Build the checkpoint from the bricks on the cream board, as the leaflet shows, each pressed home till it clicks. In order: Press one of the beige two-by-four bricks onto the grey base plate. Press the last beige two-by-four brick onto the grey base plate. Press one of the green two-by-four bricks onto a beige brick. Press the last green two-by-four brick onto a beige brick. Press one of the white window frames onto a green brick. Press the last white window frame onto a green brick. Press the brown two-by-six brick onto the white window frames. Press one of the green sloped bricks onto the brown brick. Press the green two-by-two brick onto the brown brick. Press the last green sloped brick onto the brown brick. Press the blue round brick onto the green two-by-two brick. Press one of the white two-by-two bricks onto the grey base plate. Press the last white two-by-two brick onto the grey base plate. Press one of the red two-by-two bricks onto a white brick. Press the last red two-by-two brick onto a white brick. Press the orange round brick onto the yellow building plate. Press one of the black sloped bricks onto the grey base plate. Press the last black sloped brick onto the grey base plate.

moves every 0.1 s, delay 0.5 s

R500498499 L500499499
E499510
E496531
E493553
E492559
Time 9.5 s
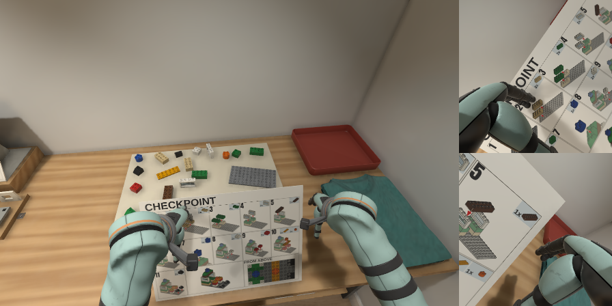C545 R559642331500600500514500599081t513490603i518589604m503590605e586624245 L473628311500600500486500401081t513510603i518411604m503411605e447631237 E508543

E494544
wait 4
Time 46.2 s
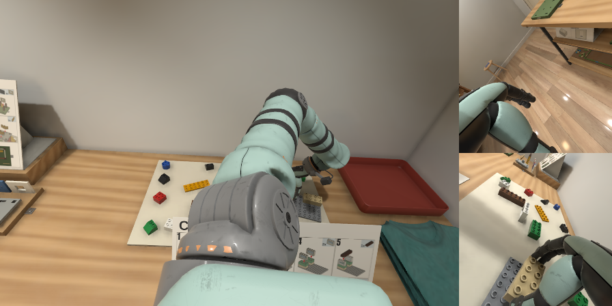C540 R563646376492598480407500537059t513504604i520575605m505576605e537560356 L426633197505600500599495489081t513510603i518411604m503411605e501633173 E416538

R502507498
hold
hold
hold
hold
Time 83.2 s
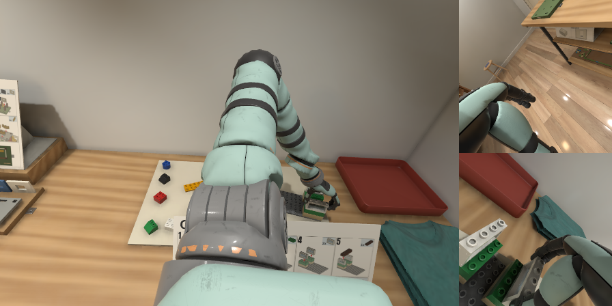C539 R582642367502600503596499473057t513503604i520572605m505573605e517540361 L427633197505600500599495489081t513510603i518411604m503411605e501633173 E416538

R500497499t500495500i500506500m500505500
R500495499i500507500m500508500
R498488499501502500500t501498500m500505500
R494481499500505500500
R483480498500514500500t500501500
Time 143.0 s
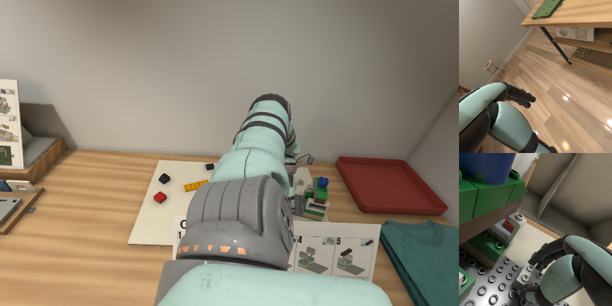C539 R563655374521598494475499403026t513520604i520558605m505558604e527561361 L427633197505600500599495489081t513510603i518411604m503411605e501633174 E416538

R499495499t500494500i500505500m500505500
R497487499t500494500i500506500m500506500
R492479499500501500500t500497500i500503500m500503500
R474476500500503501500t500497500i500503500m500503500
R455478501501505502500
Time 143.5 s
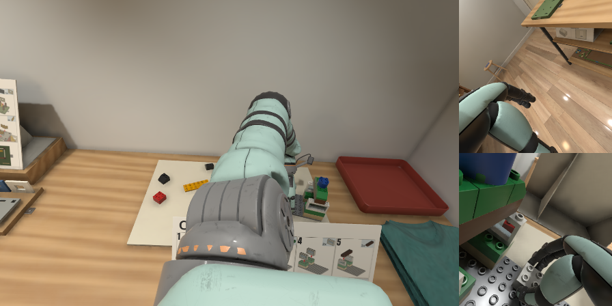C540 R563655373521598494475499403031t513517604i520561605m506561605e526560360 L427633197505600499599495489081t513510603i518411604m503411605e501633173 E416538

R443484502501507503500t500499500
R437490502501508504500
R435493503501508504500
R435495503501507504500
R435496503501507504500
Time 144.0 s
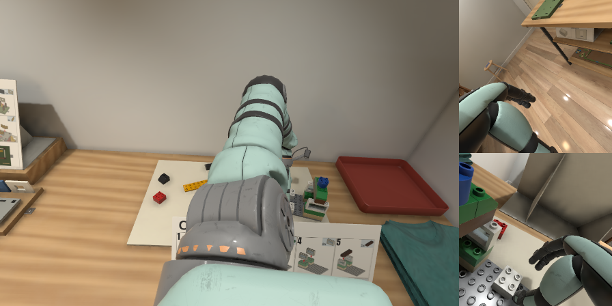C540 R552646374520598494471500404043t513512604i520567605m506567605e520548361 L426633197505600499599495489081t513510603i518411604m503411605e500633173 E416538

R434497503501508504500
R434497502502508504500
R435498502502508504500
R436499502502508505500
R435499502502508505500
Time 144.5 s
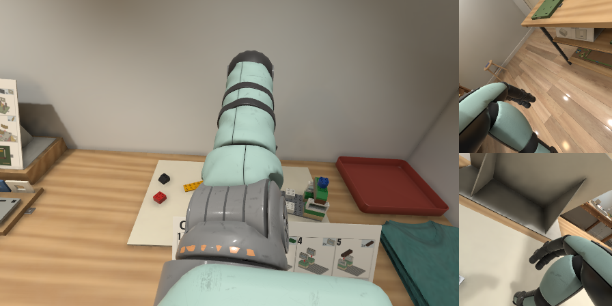C540 R517643376513599495459500409044t513512604i520567605m506567605e513540360 L427633197505600499599495489081t513510603i518411604m503411605e501633173 E416538

R435500503502507504500
R436501503503507503500
R443503502503507503500
R452504501502506503500
R468507501502504503500
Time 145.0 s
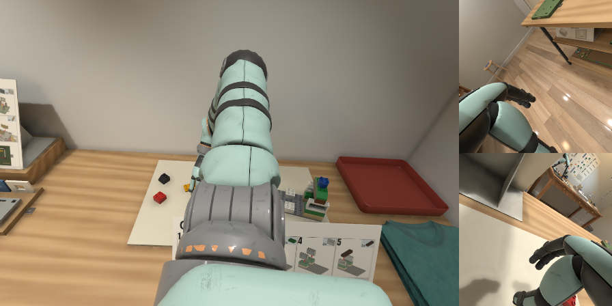C540 R481642377506600496446500416044t513512604i520567605m506567605e510542361 L427633197505600499599495489081t513510603i518411604m503411605e501633173 E416538

R484510500
R494506499501501501500
hold
R501499499
hold
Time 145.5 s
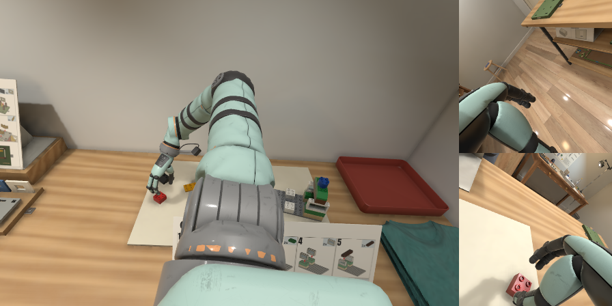C540 R453645379501600499437500422044t513512604i520567605m506568605e505553363 L427633197505600499599495489081t513510603i518411604m503411605e501633173 E416538

hold
hold
R499505499500496500500
R499512498500492500500
R499515498500494500500
R499514499500497500500t500503500i500497500m500498500
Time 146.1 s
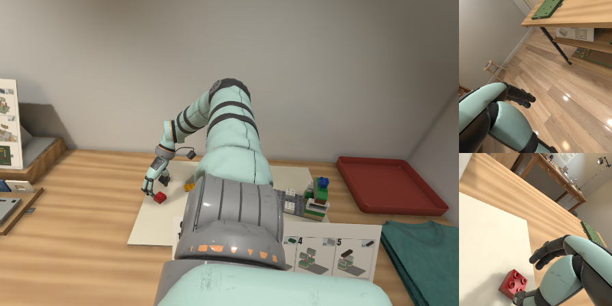C540 R451647379500600500436500423044t513512604i520567605m506568605e505556363 L427633197505600499599495489081t513510603i518411604m503411605e501633173 E416538

R500511499t500505500i500495500m500496500
R501507499t500505500
R501502499t500504500i500495500m500496500
Rt500504500i500495500m500496500
Ri500495500m500496500
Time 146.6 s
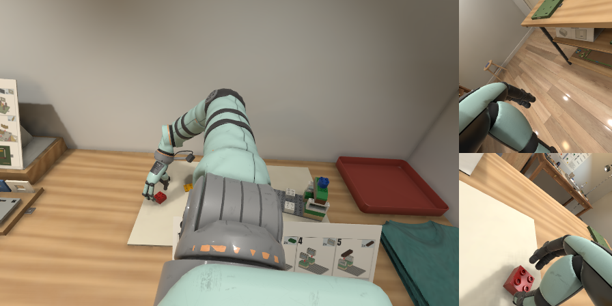C540 R451654379501600499443500418043t513512604i520567605m506567605e502563362 L427633197505600499599495489081t513510603i518411604m503411605e501633173 E416538

R501496499t500503500i500495500m500496500
R503487499500502500500t500499500i500501500m500496501
R508478498500505500500i500501500m500496501
R521477497500514501500t500504499i500497499m500500499
R533480497500523501500t501512498i499494499m500498498
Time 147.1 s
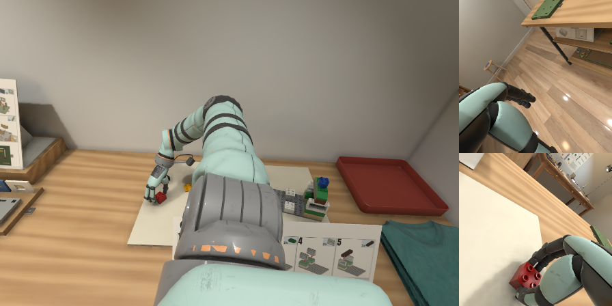C540 R451656379500600500443500418030t513518604i520560605m506561605e501565362 L427633197505600499599495489081t513510603i518411604m503411605e501633173 E416538

R540485497500528500500t501517496i499491498m500495497
R543490496499530500500
R543494497499530500500t501514497m499494498
R542495498500531500500
R542495498500531500500
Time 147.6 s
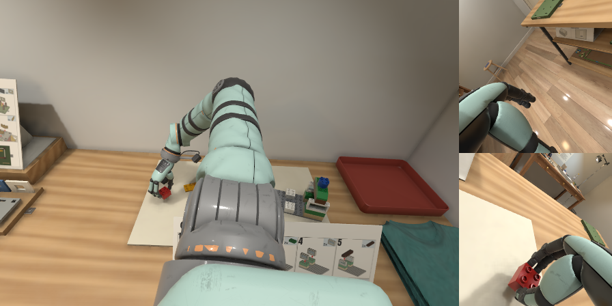C540 R459647378500600500427500431029t513518604i520558605m506559605e509550362 L427633197505600499599495489081t513510603i518411604m503411605e501633172 E416538

R543496497500531500500
R543496497500531500500
R543496498500531500500
R542497498500530500500
R542498497500530500500
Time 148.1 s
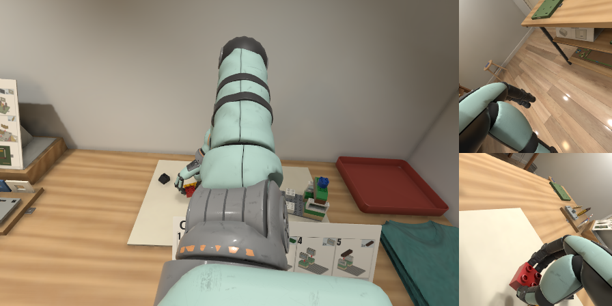C540 R482644377500600500402500482027t513519604i520558605m505559605e509533358 L427633197505600499599495489081t513510603i518411604m503411605e501633173 E416538

R542498497500530500500
R542498497501531499500
R542498497501531499500
R543498497500530500500
R542498497500530500500
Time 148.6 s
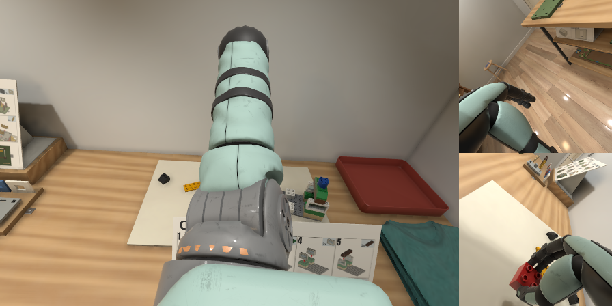C540 R506643376500600499408500540027t513519604i520558605m505559604e510531357 L427633197505600499599495489081t513510603i518411604m503411605e501633173 E416538

R542499497500530500500
R541499496500530500500
R542499496500531499500
R541500497500530499500
R540501497500529499500
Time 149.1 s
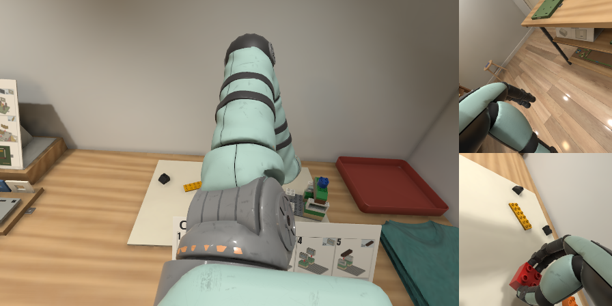C540 R530643375500600500446500584027t513519604i520558605m505559604e513534359 L427633197505600499599495489081t513510603i518411604m503411605e501633173 E416538

R535503497500527500500
R529504498500522500500
R519507499500514499500
R510508499500508499500
R503505499
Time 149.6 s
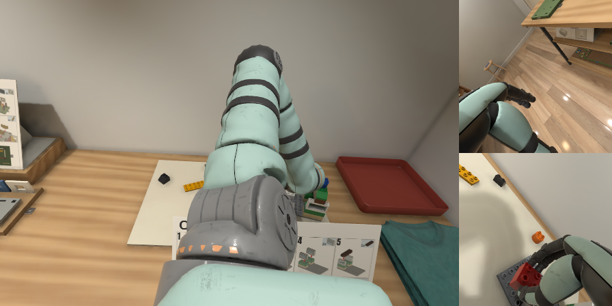C540 R553643374500600500501500600027t513519604i520558605m505559604e517539359 L427633197505600500599495489081t513510603i518411604m503411605e501633173 E416538

R500501499500501500500
hold
hold
R499499499503501503500
R499500499504501506500
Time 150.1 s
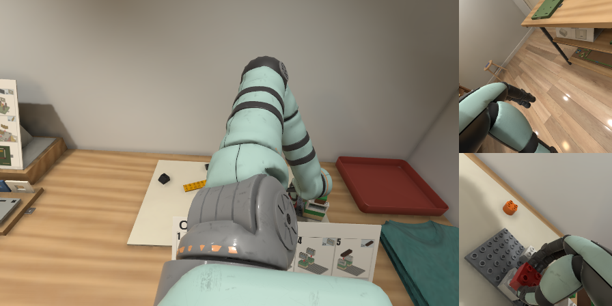C540 R563647373500600500526500597027t513519604i520558605m505559604e521543360 L427633197505600499599495489081t513510603i518411604m503411605e501633173 E416538

R499501499503501504500
R500501500
R500502499
R499502499
hold
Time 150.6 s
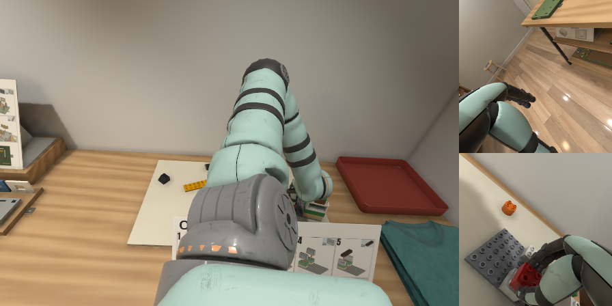C540 R563647373495600503527499596027t513519604i520558605m505559604e522545360 L427633197505600499599495489081t513510603i518411604m503411605e501633173 E416538

hold
hold
R500502499t502523493i498487496m500490497
R500505499t504533487i498481494m500485494
R499507499t504534486m500485494e501509501
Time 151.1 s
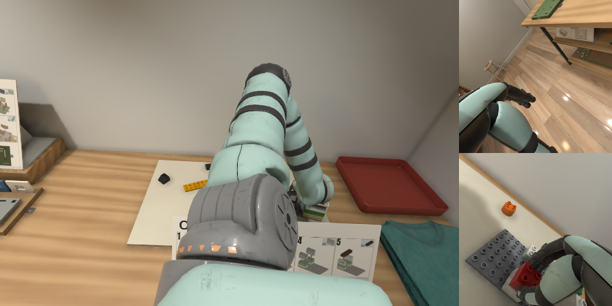C540 R562649374494600504527498596027t512519604i520558605m505559604e523546360 L427633197505600500599495489081t513510603i518411604m503411605e501633173 E416538

R499509499m499484494
R499508499i497481493
Ri497482494
hold
hold
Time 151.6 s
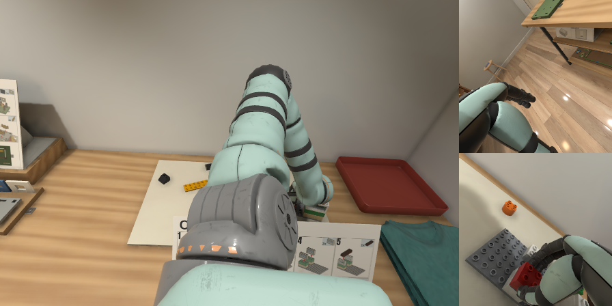C539 R563650374494600504528497596026t513520604i521558605m506558604e523548361 L427633197505600500599495489081t513510603i518411604m503411605e501633173 E416538

R500503499500500500500t502518495i498490498m500492498
R500499499t500501500i500499500m500499500
R500499499t500499500i500501500m500501500
R500499499t500499500i500501500m500501500
R499498498t500499500i500502500m500502500
R499496498t500498500i500503500m500503500
R500488499t500494500i500507500m500507500
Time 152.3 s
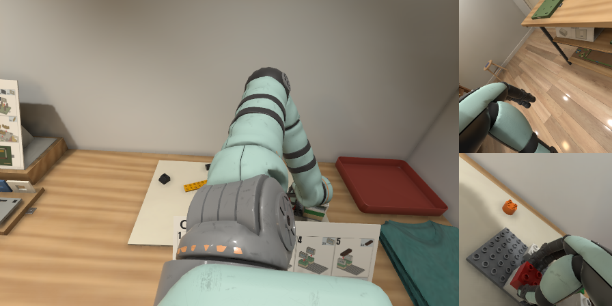C539 R563650374495600505528497596026t513520604i521558605m505559605e523548361 L427633197505600500599495489081t513510603i518411604m503411605e501633173 E416538

R501480498500497500500t500497500i500504500m500504500
R502478494500487499500t500495500i499504500m500505500
R505479489500478499500m500501500
R508486487500472500500t500498500
R509493486499469500500
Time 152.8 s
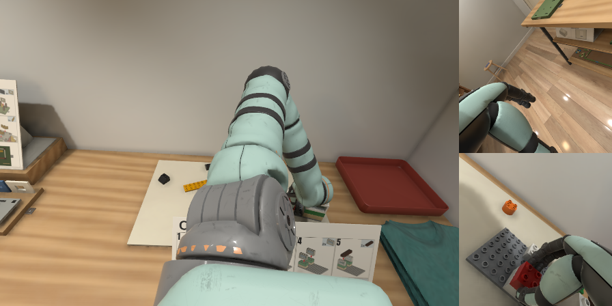C540 R562649373495600505528497596033t513517604i521562605m505562605e522546360 L426633197505600499599495489081t513510603i518411604m503411605e501633173 E416538

R509496485499468499500
R509498485500468499500
R508499485500468500500
R508500485500468499500
R508500485501469499500
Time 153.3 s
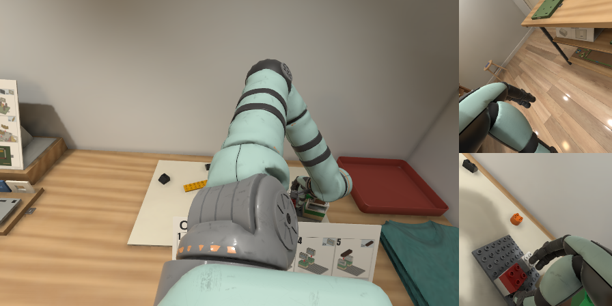C539 R565640369495600502492497600043t512511604i520567605m505567605e526546360 L427633197505600500599495489081t513510603i518411604m503411605e501633173 E416538

R508501485501469499500
R508501485500469499500
R507502486500469499500
R507503486501469499500
R507503486501469499500
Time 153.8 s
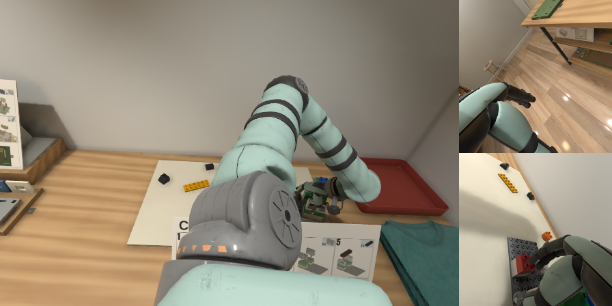C540 R570640361497600499436499577043t512511604i520567605m505567605e535552357 L426633197505600500599495489081t513510603i518411604m503411605e501633173 E416538

R506504487500473499500
R505506489500478499500
R503508493501486499500
R501510496500493500500
R500506498500497500500e499509500
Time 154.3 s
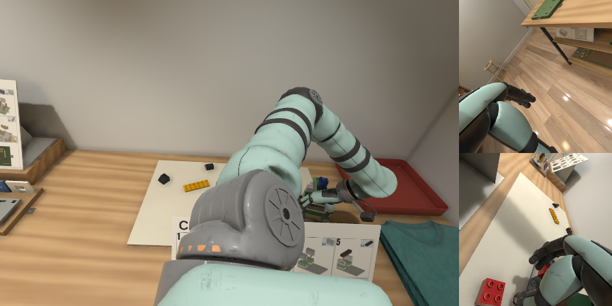C540 R574642353499600500404499527043t512511604i520567605m505567605e541556355 L426633197505600500599495489081t513510603i518411604m503411605e500633173 E416538

Re497504501
hold
R499498499
hold
hold
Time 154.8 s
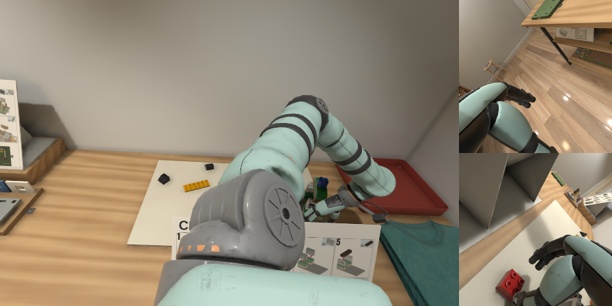C540 R577647349499600500400499497043t512511604i520567605m505567605e543560354 L426633197505600500599495489081t513510603i518411604m503411605e500633173 E416538

hold
hold
R498498499
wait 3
R499505499
R499512499
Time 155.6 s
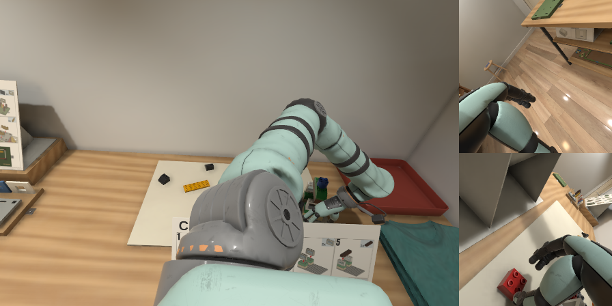C540 R577647349500600500400500497043t512511604i520567605m505567605e543560354 L426634197505600499599495489081t513510603i518411604m503411605e500633172 E416538

R499515499
R499514499t500503500i500497500m500498500
R499511499t500505500i500495500m500496500
R499507499t500505500i500495500m500496500
Rt500505500i500495500m500496500
R499499499t500504500i500495500m500496500
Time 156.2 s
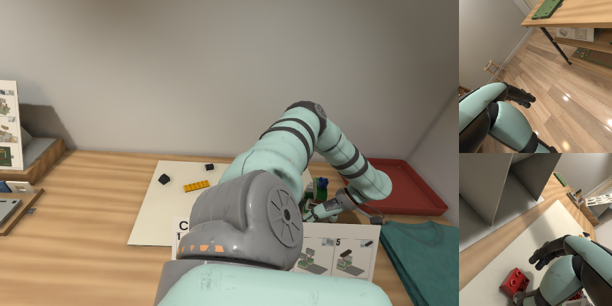C540 R576651349499600500400499497043t512511604i520567605m505567605e544563353 L426634197505600499599495489081t513510603i518411604m503411605e500633172 E416538

Rt500504500i500495500m500496500
R499496499t500501500i500499500m500496500
R499484500t500499500m500496500
R499470500500501500500t500503499i500497499m500499500
R499455501500503500500t501510498i499494499m500498499
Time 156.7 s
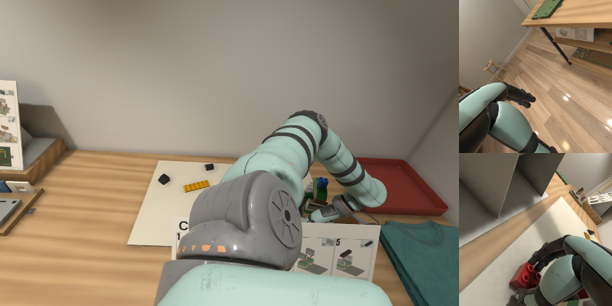C540 R576656349500600500400500497032t513517604i520561605m505562605e545566352 L426634197505600500599495489081t513510603i518411604m503411605e500633172 E416538

R498445504500507500500t501516496i499492498m500496498
R495447511499516500500t501516497i499492498m500494498
R494456518499525501500i499491498
R494469522500530501500
R493480524500533501500
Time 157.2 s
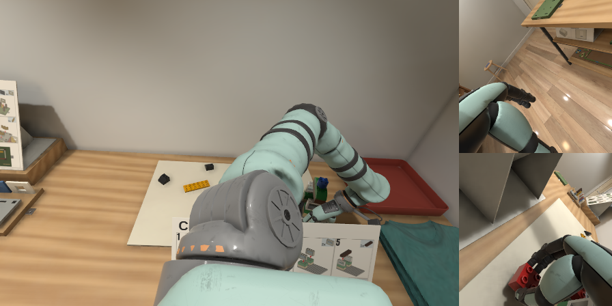C540 R576647349500600500400500498029t513517604i520558605m505559605e542558354 L426633197505600499599495489081t513510603i518411604m503411605e500633172 E416538

R493487524500534501500
R493491524501533500500
R493494524501533500500
R493497523500533500500
R493499523500533500500
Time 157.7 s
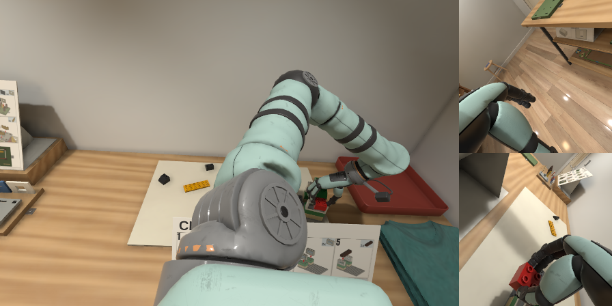C539 R574625358501600500408501539027t512519604i520558605m506559605e533545357 L426634197505600499599495489081t513510603i518411604m503411605e501633172 E416538

R492501524501534500500
R492504524501533499500
R493508523500533499500
R493517523500533499500
R493527521500530499500
